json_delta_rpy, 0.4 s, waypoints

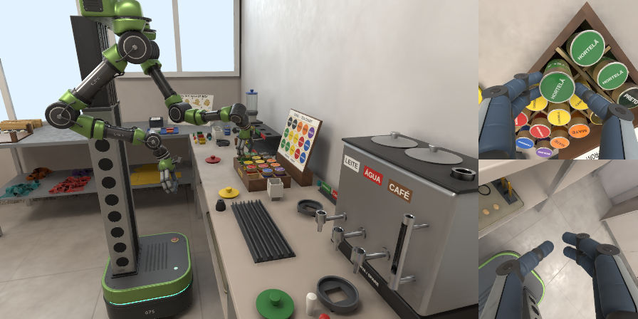R 175 -305 822, 14 -61 -78, -50 -72 48, 12, tips 0 -15 146, 12 14 147, -12 14 147. L 561 -97 892, -1 0 -100, 79 61 -1, 40, tips 0 29 144, 12 -29 146, -12 -28 146. Base. Camera 202 -1442 1358, 22 92 -34, 97 -23 0

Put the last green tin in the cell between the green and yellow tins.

{"right": {"position": {"x": 0.0, "y": -0.1, "z": -0.1}, "rotation": {"roll": -0.1, "pitch": 0.0, "yaw": 0.0}, "grip": 0.09, "thumb": {"thumb_x": 0.0, "thumb_y": 0.4, "thumb_z": -0.5}, "index": {"index_x": 0.0, "index_y": -0.7, "index_z": -0.1}, "middle": {"middle_x": 0.0, "middle_y": 0.0, "middle_z": 0.1}}, "left": {"position": {"x": -0.4, "y": 0.0, "z": -28.0}, "rotation": {"roll": -0.1, "pitch": -0.1, "yaw": 0.0}, "grip": 0.20, "thumb": {"thumb_x": 0.0, "thumb_y": -13.4, "thumb_z": -3.6}, "index": {"index_x": 0.0, "index_y": 12.4, "index_z": -3.0}, "middle": {"middle_x": 0.0, "middle_y": 10.8, "middle_z": -2.3}}, "base": {"forward": 0.0, "left": 0.1, "turn_left": 0.0}}
